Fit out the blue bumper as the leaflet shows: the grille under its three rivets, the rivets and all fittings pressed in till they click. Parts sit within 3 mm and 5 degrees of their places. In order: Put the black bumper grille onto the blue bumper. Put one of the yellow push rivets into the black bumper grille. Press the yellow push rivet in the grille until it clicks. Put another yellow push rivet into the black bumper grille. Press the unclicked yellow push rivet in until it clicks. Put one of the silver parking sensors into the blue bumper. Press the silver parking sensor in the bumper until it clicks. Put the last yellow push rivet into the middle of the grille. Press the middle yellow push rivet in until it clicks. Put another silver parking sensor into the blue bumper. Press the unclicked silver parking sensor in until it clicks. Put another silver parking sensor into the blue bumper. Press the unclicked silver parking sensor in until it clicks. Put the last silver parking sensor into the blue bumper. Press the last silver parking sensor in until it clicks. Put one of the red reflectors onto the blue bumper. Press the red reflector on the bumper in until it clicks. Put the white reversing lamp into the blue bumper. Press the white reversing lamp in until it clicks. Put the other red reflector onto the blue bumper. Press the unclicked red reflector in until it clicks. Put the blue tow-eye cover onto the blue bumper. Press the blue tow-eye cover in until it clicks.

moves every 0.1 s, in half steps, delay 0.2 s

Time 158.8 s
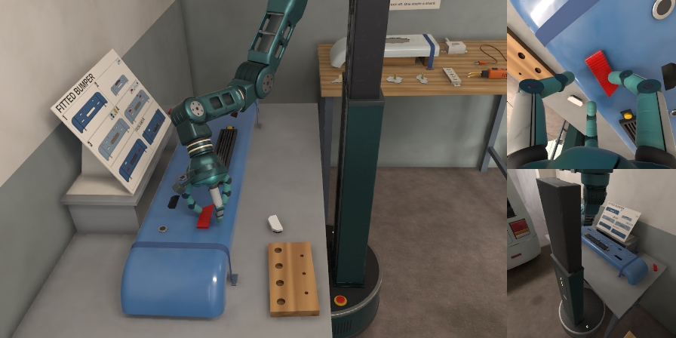C534 R467672466506600499460503592061t500461653i533519652m467519652e495618536

R502514501
R500520500
R502524501
R504528502
R504530500i503501503
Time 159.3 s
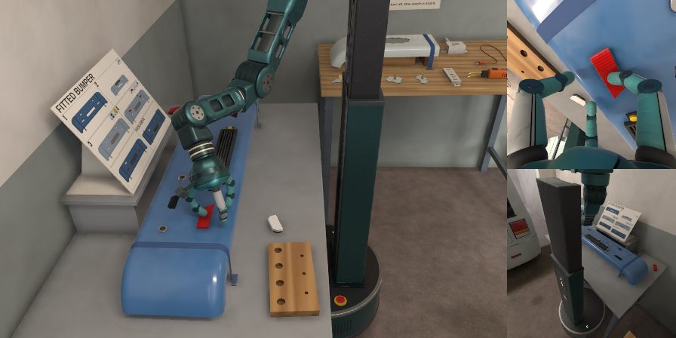C534 R469674466509600499460505592060t500461653i532518651m466519652e495618536

hold
Ri505503505
R507526499501498494500i506503505
Ri507504506
Ri508505506
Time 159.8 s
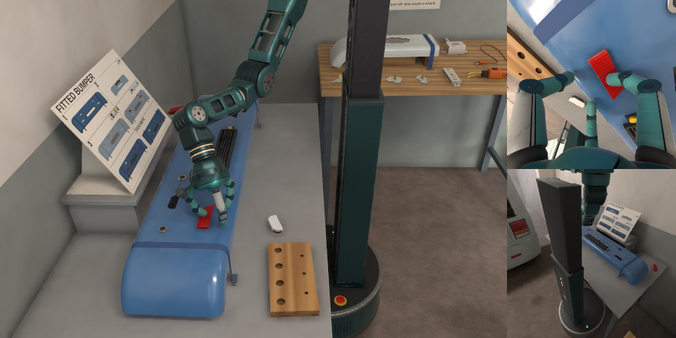C534 R468675466507600499461504592058t500461653i530517649m466519652e495618536

R507520499t500498500i511506506m498501501
R507508499i512507506
R509492500500498496500t500498500i513507505m498501500
R510474502496496498500i512507503
R519468506489490506500
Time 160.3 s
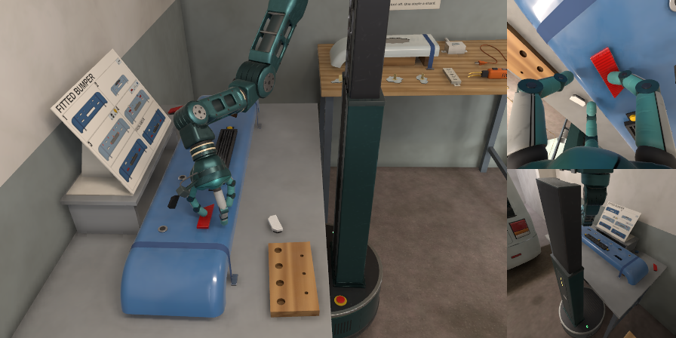C534 R469674466508600499460504592063t500460653i533519654m465520653e495618536

R537476514480484515500i497498498
R566494524478478521500i493496497
R589510532476470525500
R601524540482466521500
R605534550493466510500
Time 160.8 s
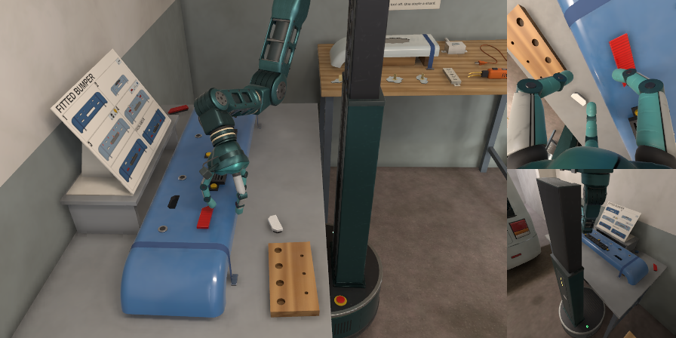C534 R480669469497599484447512584068t500459653i538522654m464521652e504628545

R596538559509474500500
R579540569528486490500
R553554558536494487500
R525576533528498490500
R507582514516502494500
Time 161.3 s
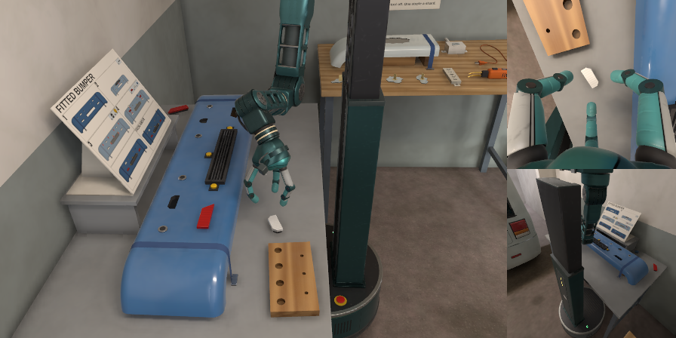C534 R504679485497599490429505570066t500459653i536521653m464521652e519639562

R500570504
R499550502
R501532503
R502518501
hold
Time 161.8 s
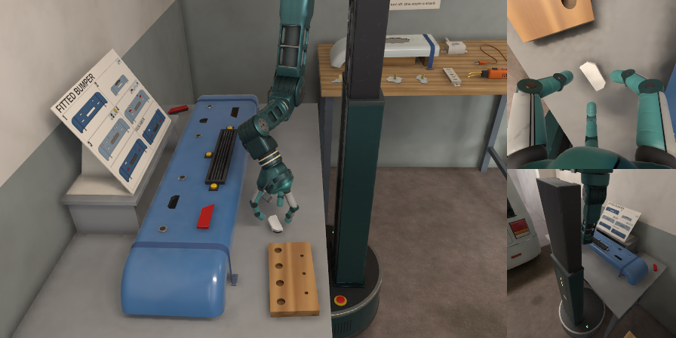C534 R506697489501600500429500571066t500459653i536521653m464521652e519639562

hold
hold
hold
hold
R498518499502498501500t500506500i495497500m505497500
R498536499502496501500t500511500i490494500m510495500
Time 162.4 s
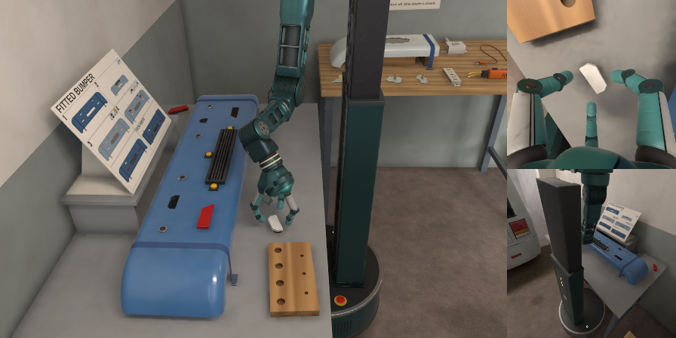C534 R506698489501600500429500571066t500459653i536521653m464521652e520639562

R500532500t500512500i489494500m510494500
R500518500t500512500i489493500m510494500
Rt500505500i490494500m510494500
Rt500505500i498499500m504497500
Rt500500499m505497500
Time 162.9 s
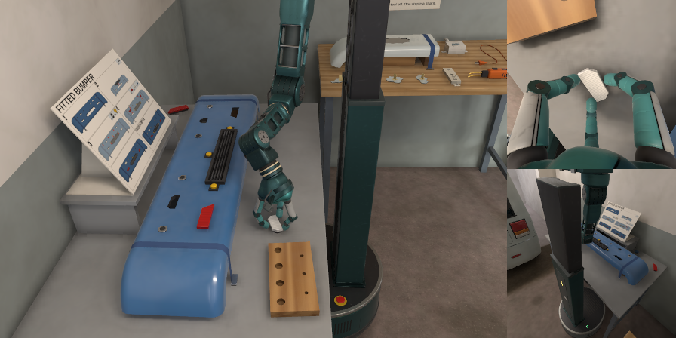C534 R506704489500600501428500569041t500472653i525515653m474515652e519638561

R500502500t500505498i492495496m505497497
Rt500507497i487492494m508495496
Rt500510497i484491494m511494495
Rt500508497
Ri485491494m509495496
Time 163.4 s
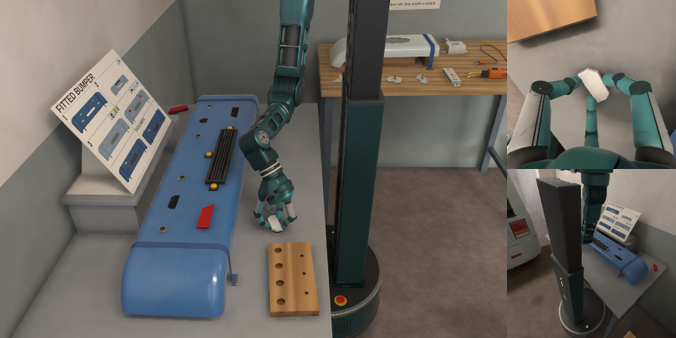C534 R506705489500600501428500569035t500476652i524514653m479512652e519638561

R500498500t500507497m509495496
R501490498497500501500
R503478497492500503500
R511464496478498506500
R513446490464498508500
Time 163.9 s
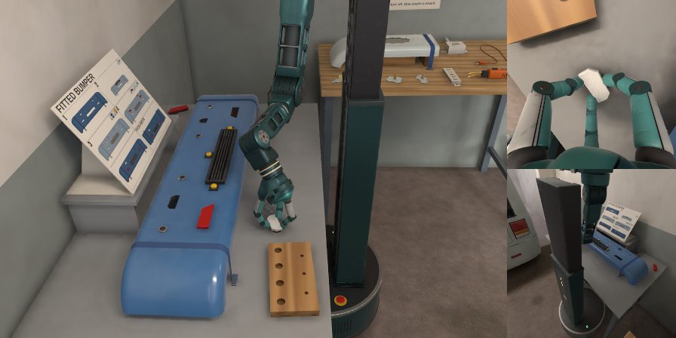C534 R506704488500600500428500569032t500478651i525514653m481511651e519639561

R502418486451500511500
R482396481448502514500
R446396483459506515500
R413410488475510513500
R389428493491512511500
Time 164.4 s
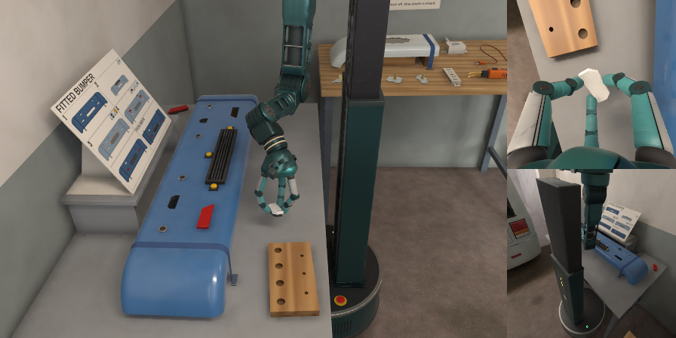C534 R506685484492593465427518566032t500478651i525514653m481511651e525642575

R382440496501514507500
R376450500507518505500
R376458505511520500500
R372464508522522490500
R372474508532522481500
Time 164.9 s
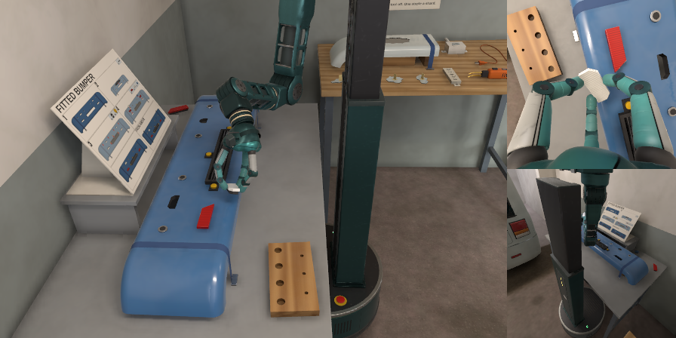C534 R477666482479589459434518573032t500478651i525514653m481511651e516640567

R387486505535522476500
R406500505531520474500
R434510506527516479500
R458514506521510483500
R479520504514506489500
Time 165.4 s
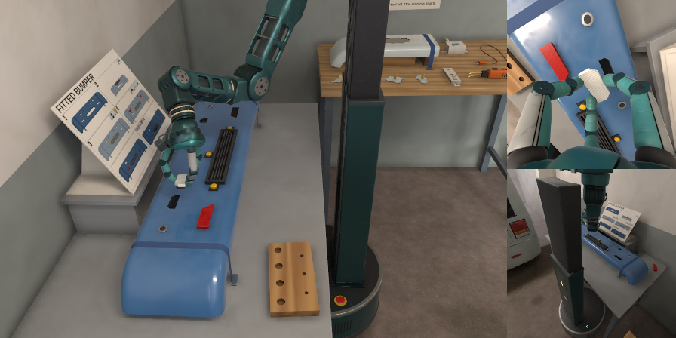C534 R445661484490599487452507587032t500478651i525514653m481511651e490624549

R488524503509504493500
R493524501
R496520500
R500512500500500500500
R502504501
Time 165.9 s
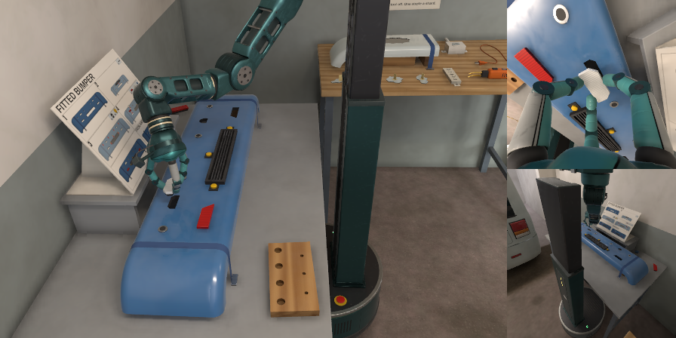C534 R439666485500600501457499590032t500478651i525514653m481511651e481614543

hold
R500500500
hold
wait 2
R500510500499502502500
R503522499
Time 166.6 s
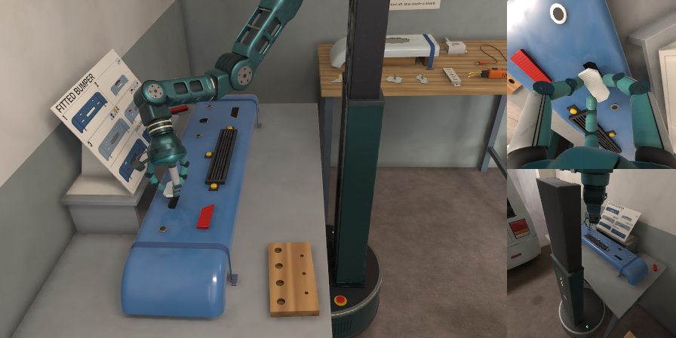C534 R439668485500600501457499590032t500478651i525514653m481511651e481614543

R503528499499500502500
R500526500
R500520500
R500514500
R500510500
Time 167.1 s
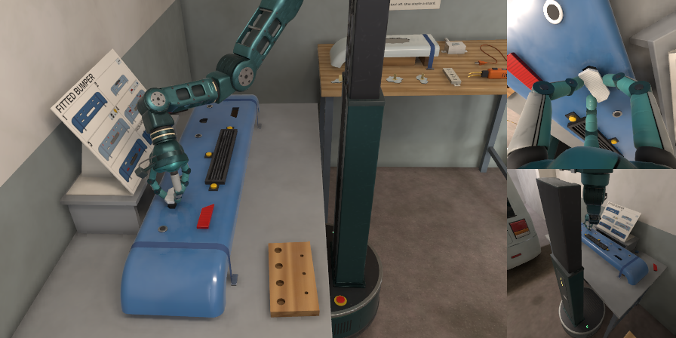C534 R439674485499600500458499591032t500478651i525514653m481511651e482615544

R500508500
R500506500
R500506500
hold
hold
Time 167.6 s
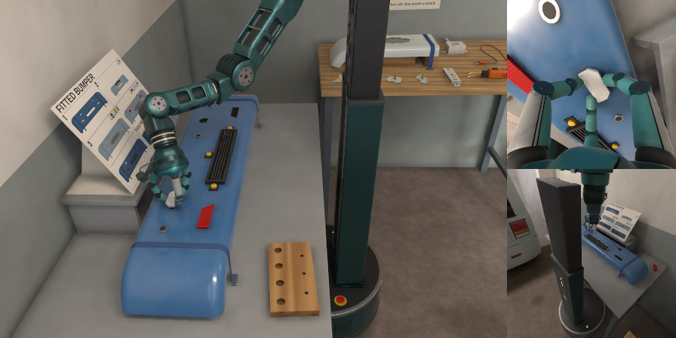C534 R439676485499600500458499591032t500478651i525514653m481511651e482615544

hold
Rt500504499i487492495m506496497
Rt500496500i495497497m499501499
Rt500488501i504502499m490506501
Rt500486501i507504499m487507501
Rt500487501i508505500m487507501
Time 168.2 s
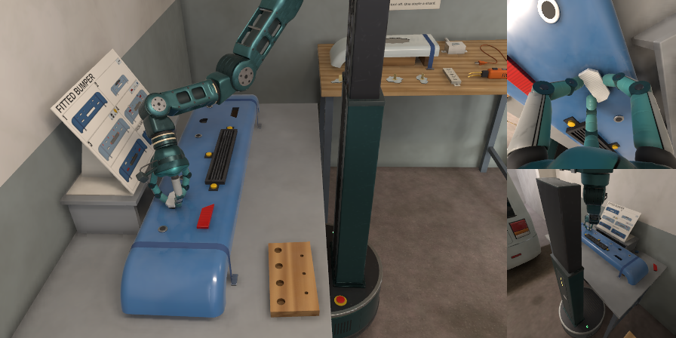C534 R439677485499600500458499591033t500477651i525514653m480511651e482615544

Rt500495500i505503500m494504500
Rm498501500
hold
R500498500
R500496500
R499488502
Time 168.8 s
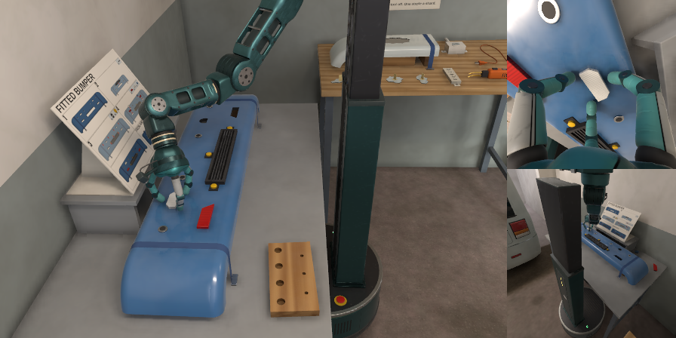C534 R439677485499600500458499591059t500462652i533519652m467519652e482615544

R498478505
R492476514504500502500
R484486526510500502500
R477496532512500503500
R477502532512500503500
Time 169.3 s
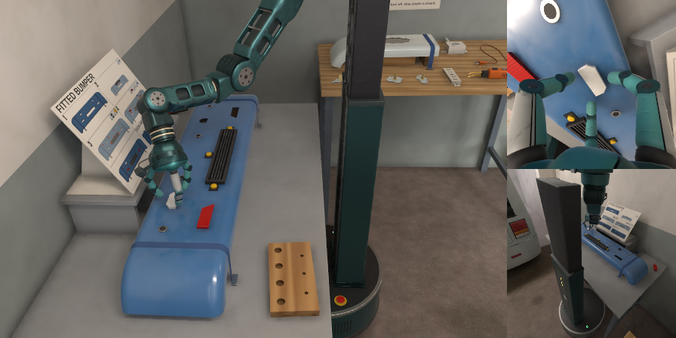C534 R438673486498600501458498591059t500462652i533519652m467519652e482615544

R482506525507500503500
R490508513
R498514505502500501500
R500518500
R500522500
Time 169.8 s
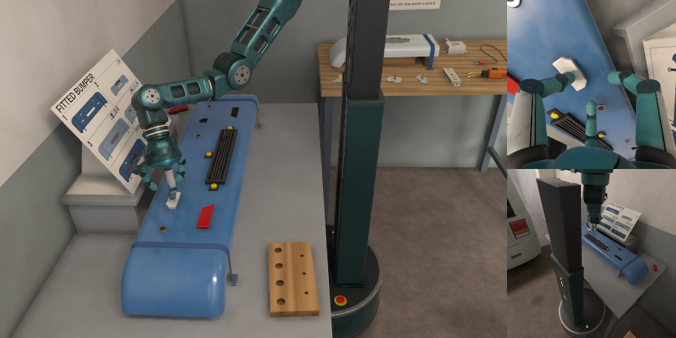C534 R433674493496600509458490590059t500462652i533519652m467519652e480614545

R499528502
R498532504t500497502
R498530505504502500500
Rt500494503
Rt500493504
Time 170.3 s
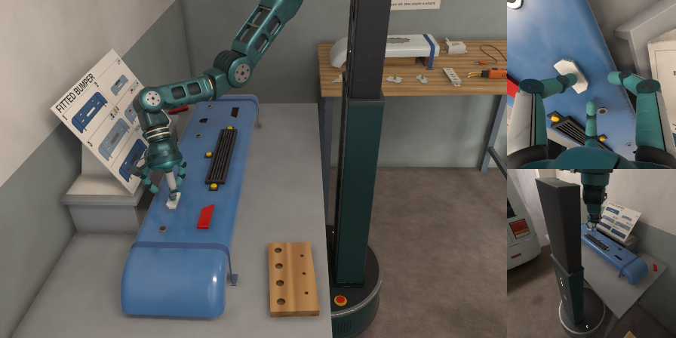C534 R433675492496600507457492590056t500466650i533519652m467519652e479613545

hold
R497520507t500486504i504502500m496502500
R498508505t500484503
R498492505505500502500t500484503
R499470506500496504500t500486502
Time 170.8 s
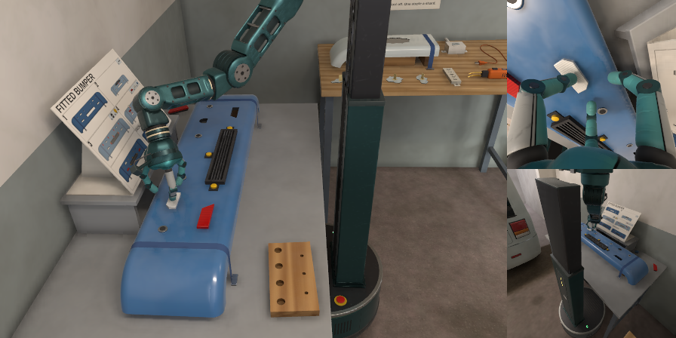C534 R433675492496600506458493590058t500465652i533519652m467519652e479614545

R500458515493490512500t500495500
R501462533485484520500t500505498
R499474552481476529500t500508498
R496480568478468534500
R494484578483464538500t500503500
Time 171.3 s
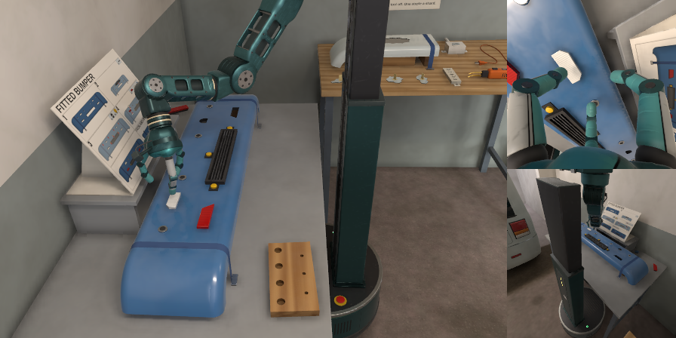C534 R432667496488599500452494588072t500451654i536521652m464521652e483620551

R494490585491462542500
R495494587497462542500t500501500
R497494588503464543500
R497496586509468543500
R497500586515470541500
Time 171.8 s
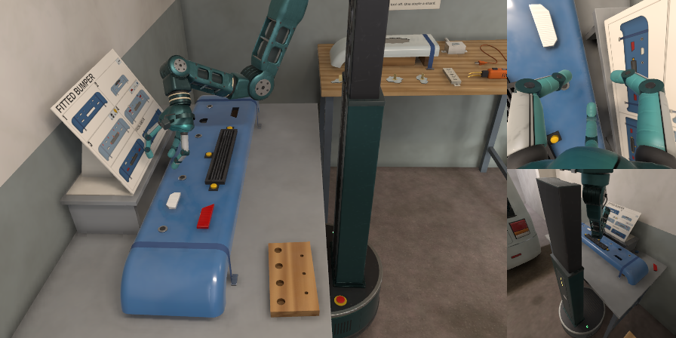C534 R429663517457587477429483569068t500457653i536521652m464521652e497634569

R498500584521474542500
R498500584525478542500
R500500590531480540500
R501500597539480537500
R502500601547482532500
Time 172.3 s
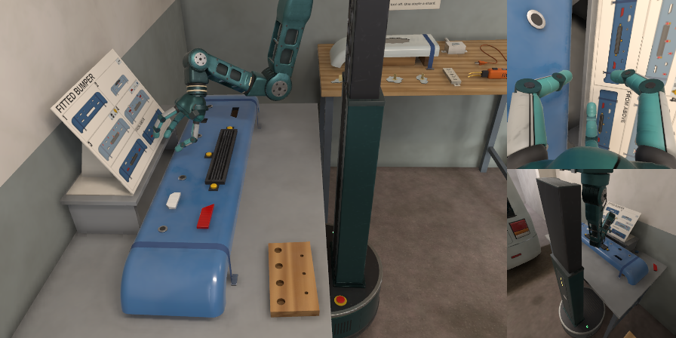C534 R428662540433568472428446543068t500457652i536521652m464521652e512640580

R502500606556484522500
R500500609562486514500
R500498609564486508500
R501498607566486505500
R501500607565488502500
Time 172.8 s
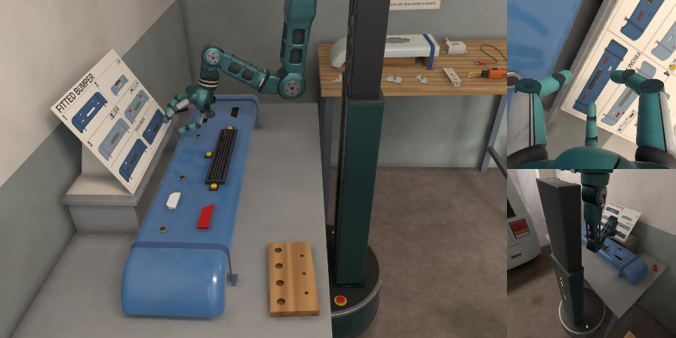C534 R427661569420558486441419499068t500457652i536521652m464521652e522642584

R499500607564488498500
R497500606564486493500
R494500604564484489500
R492500603560484483500
R489500600554482476500
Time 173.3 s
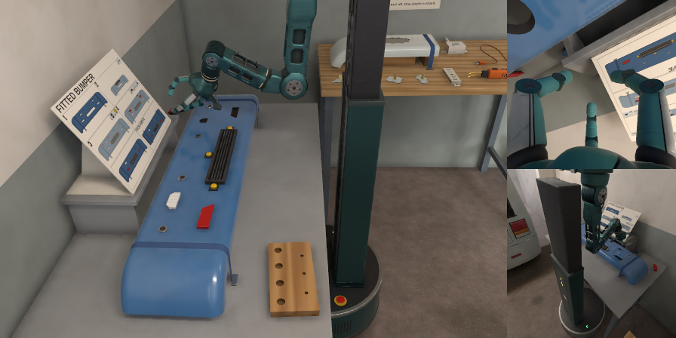C534 R427661596419559507446432450068t500457652i536521652m464521652e524642585

R487500595547480468500
R485498589540480463500
R483498584535478461500
R481498583529474458500
R479498583525470458500
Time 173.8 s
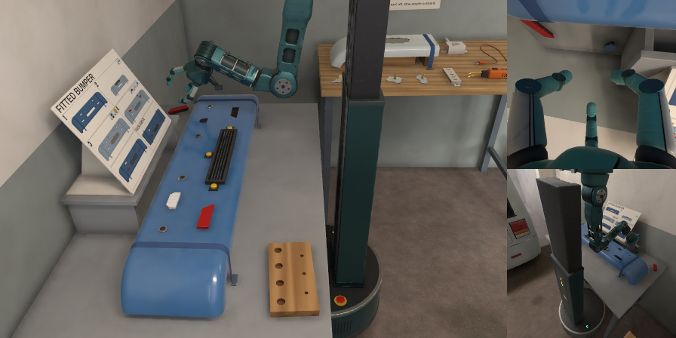C534 R424661626432569525451483414068t500457652i536521652m464521652e516641587

R478498580520468459500
R479500578515466461500
R477500577511464461500
R477502577508462462500
R476502575503462462500
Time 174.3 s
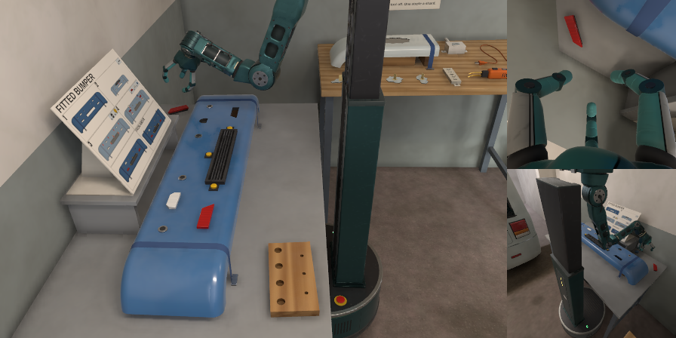C534 R420662648455586525479517404068t500457652i536521652m464521652e501637596

R476504575497460462500
R475508568490462463500
R477510558486466468500
R483510545485472474500
R486510531489480480500
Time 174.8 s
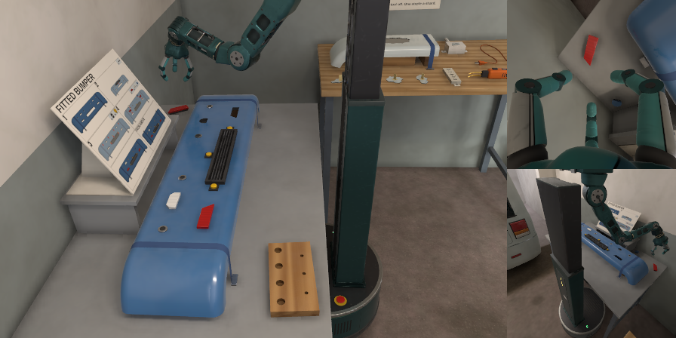C534 R414664668482597513522517404068t500457652i536521652m464521652e484624612

R491510520491486485500
R494512513493490491500
R497512507
R498510504498498499500
R499506502
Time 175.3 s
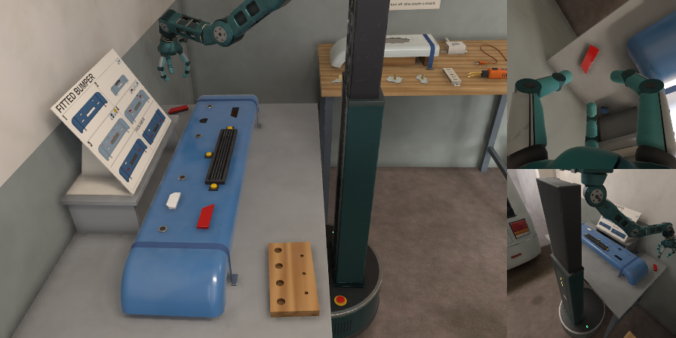C534 R411667677499600501541501409068t500457652i536521652m464521652e473609623

hold
hold
hold
R498508499e500508500
R498522499e500520500
R500534500e500534500
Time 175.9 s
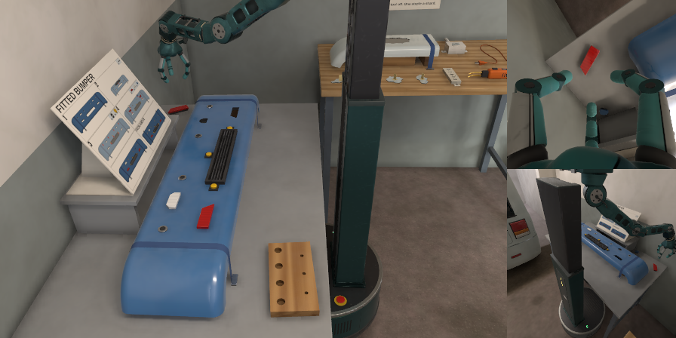C534 R410668677500600500542500409068t500457652i536521652m464521652e472607624

R500546500e500540500
R500552500e500542500
R500548500e500542500
R500542500e500542500
R500542500e500542500
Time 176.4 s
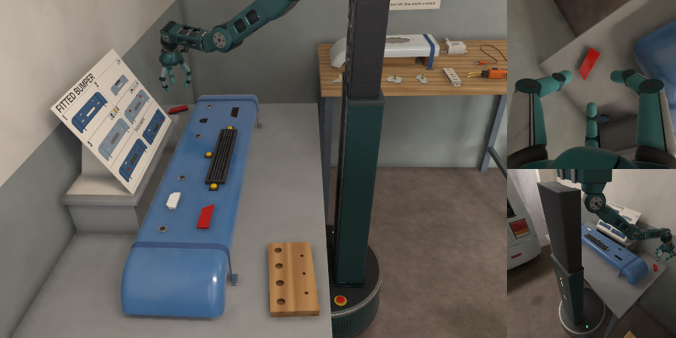C534 R410679677500600500542500409068t500457652i536521652m464521652e472616624

R500542500e500542500
R500542500e500542500
R500540500e500542500
R500538500e500542500
R500534500e500544500
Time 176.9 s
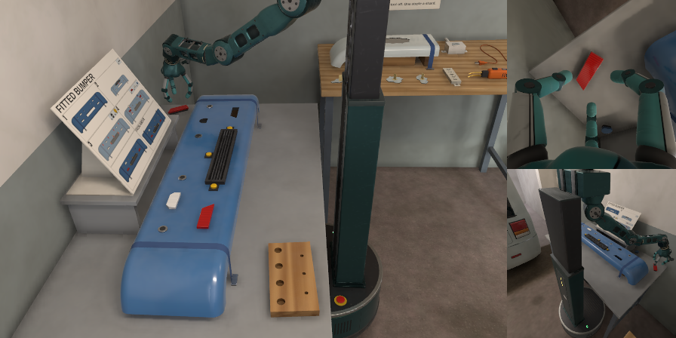C534 R410691677500600500542500409068t500457652i536521652m464521652e472627624

R500524500e501538498
R500510500
hold
hold
hold
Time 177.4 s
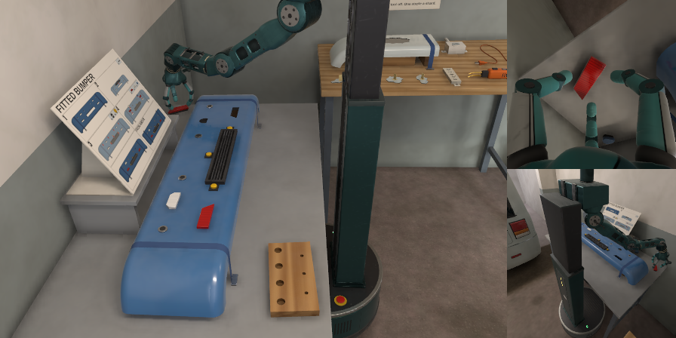C534 R410698677500600500542500409068t500457652i536521652m464521652e472637624

hold
R500522500t500503500i498499500m502499500
R498540499501498498500t500508500i493496500m507496500
R498534499t500512500i490494500m510494500
R498518499t500512500i490494500m510494500
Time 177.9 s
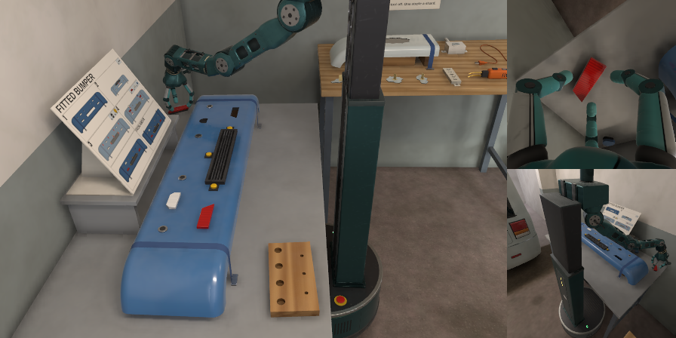C534 R410701677500600500542500409065t500459652i535520652m464521652e472636624

Rt500511500i490494500m510494500
Rt500503499i496498499m504498499
Rt500505497i493496497m507496497
Rt500509496i491495496m509495496
Rm507496497
